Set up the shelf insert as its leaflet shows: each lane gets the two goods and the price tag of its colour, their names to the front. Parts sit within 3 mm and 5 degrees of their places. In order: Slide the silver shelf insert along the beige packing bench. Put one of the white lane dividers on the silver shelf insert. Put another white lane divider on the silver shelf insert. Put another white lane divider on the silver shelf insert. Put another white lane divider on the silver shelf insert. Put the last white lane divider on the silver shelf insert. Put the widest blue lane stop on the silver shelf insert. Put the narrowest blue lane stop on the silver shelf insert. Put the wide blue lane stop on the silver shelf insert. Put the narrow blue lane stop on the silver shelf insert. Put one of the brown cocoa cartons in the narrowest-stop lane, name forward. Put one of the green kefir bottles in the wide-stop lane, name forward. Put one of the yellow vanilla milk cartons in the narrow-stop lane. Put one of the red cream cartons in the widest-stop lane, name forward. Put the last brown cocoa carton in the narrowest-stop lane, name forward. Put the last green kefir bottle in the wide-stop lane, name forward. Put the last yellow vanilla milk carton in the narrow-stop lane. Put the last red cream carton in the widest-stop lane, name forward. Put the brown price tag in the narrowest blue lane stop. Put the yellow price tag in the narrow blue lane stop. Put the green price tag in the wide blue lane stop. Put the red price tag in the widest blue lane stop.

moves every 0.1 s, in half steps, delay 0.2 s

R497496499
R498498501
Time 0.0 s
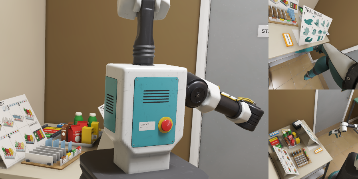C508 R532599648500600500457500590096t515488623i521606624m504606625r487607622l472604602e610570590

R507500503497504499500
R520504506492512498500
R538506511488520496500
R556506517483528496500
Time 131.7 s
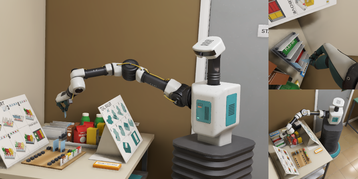C508 R404612779506580559401496515000t514539625i524550626m506554625r490543556l478542551e500548766

hold
hold
hold
R506522501492500503500
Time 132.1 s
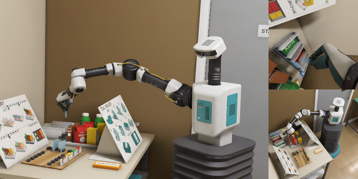C508 R405612779506580559401496515000t514539625i524550626m506554625r490543556l478542551e500548766

R508546502486500504500
R510558505496500500500t507525489i497493496
R511550502509500499500
R508528497
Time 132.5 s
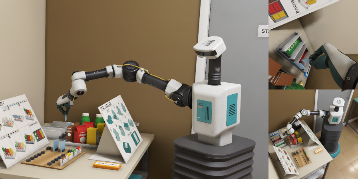C508 R405619779505584555401496516000t514539625i524550626m506554625r490543556l478542551e500550768

hold
hold
hold
hold
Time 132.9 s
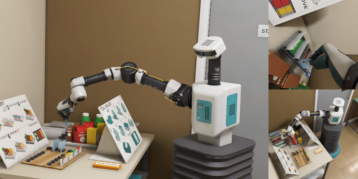C508 R406624779505581559401495515000t515539625i523551626m506554625r490543556l478542551e498552766

hold
R506496501
hold
hold
hold
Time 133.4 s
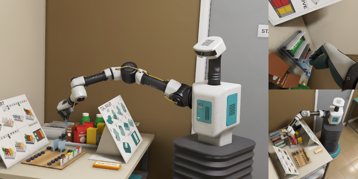C508 R406624779505581558401495515000t515539625i523551626m506554625r490543556l478542551e498552766

R506498501501506502500
R503502501502512503500
R502506499500516504500
R502506499502516506500
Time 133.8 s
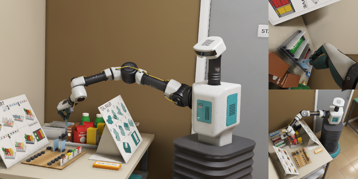C508 R406624780506581558402495517000t515539625i523551626m506554625r490543556l478542551e498552765

R504504500502514506500
R504504500502510503500
R504504500501506502500
R503506498
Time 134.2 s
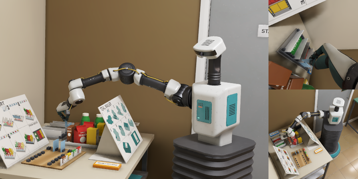C508 R406627779510581558404491528000t515539625i523551626m506554625r490543556l478542551e495553759

R503508498
R503508498498500501500
R506504498496500500500
R506500501496500500500
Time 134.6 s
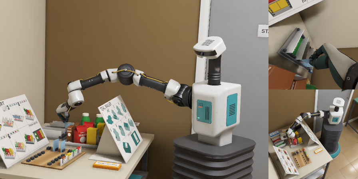C508 R405629779511580559405491530000t515539625i523551626m506554625r490543556l478542551e494554757

R507498503496500500500
R507500503494500502500
R506502506489500502500
R505504508488500503500
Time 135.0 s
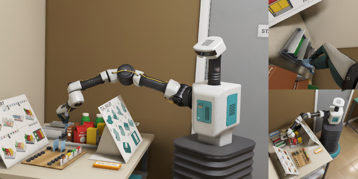C508 R405630779511582556405491530000t515539625i523551626m506554625r490543556l478542551e494555758

R506506510486500504500
R508506509485500502500
R508506509485500502500
R507504507486500504500
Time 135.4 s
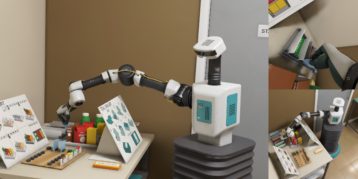C508 R406632781509587548405492531000t515539625i523551626m506554625r490543556l478542551e496556764

R505502504
R506498501
R506496498500500500500
hold
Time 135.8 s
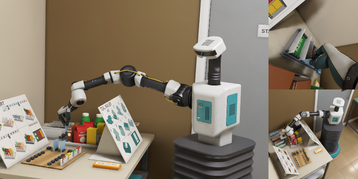C508 R406634782507591541405493532000t515539625i523551626m506554625r490543556l478542551e497557767

hold
R506496501500498500500
R504498500
R504506500499498498500
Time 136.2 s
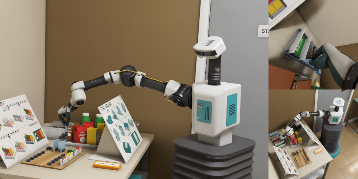C508 R406634781507591541405493532000t515539625i523551626m506554625r490543556l478542551e497557767

R506512498
R506516498
R504516500
R506510501
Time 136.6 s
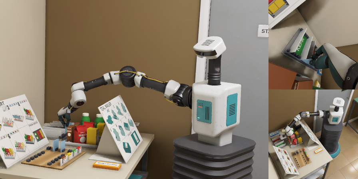C508 R406637781508591540405495531000t515539625i523551626m506554625r490543556l478542551e497558766

hold
hold
Rt503513496i499496499m500496498
Rt500499500i500501500m500499500
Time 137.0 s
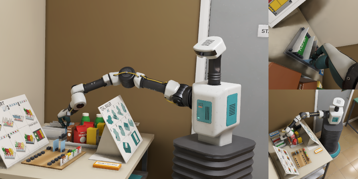C508 R406639781508591541405494531000t515539625i523551626m506554625r490543556l478542551e496559766

Rt500498500i500502501m500502500
Rt500496500i500504501m500504500
Rt501494499i500513501m500509500r500499502l500499501
Rt501494499i501514500m500506500r500496503l500498505
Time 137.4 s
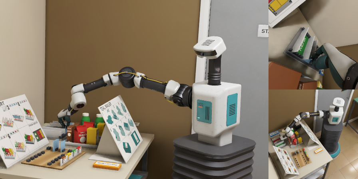C508 R406639781508591540405494531002t514536625i523551626m506554625r490543556l478542551e496559766

Rt501498499i501508498m500503500r500499505l500499504
Ri501501498r500499504l501498504
R503480498t500501500i500498499r500501505l501499504
R503454498l501499504
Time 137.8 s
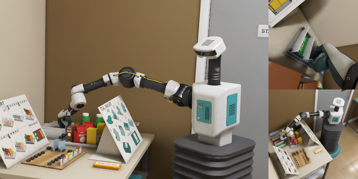C508 R406639782508591540405495531017t515531624i523564626m506562625r490540559l478540554e496559766

R502440477497500499500r500500503
R501444442491498501500r500500502
R498458411488498500500
R498472397488498500500r500499501
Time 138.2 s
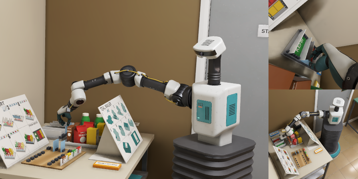C508 R405633780508591540405495531015t515532624i523562625m506562625r490541564l479539559e498556767

R500484393488498500500r500499501
R503488394488498500500
R505492392488498500500
R507494391488496500500
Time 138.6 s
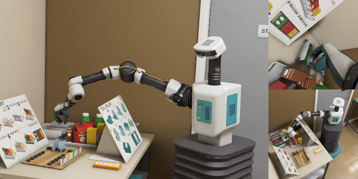C508 R404627759507594532404497529015t515532624i523562625m506562625r490540566l479539559e496550758

R508496393488496500500
R509496392488498500500
R510500394491500501500
R509504399494500502500
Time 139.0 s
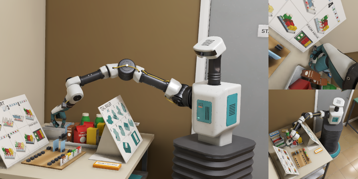C508 R405626736506597525404499527015t515532624i523562625m506562625r490540566l479539559e494546746

R508510409
R507514422
R504512447498502501500
R504504476
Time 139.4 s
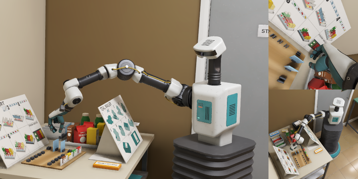C508 R407628715506598521404500527015t515532624i523562625m506562625r490540566l479539559e493546731

hold
hold
hold
hold
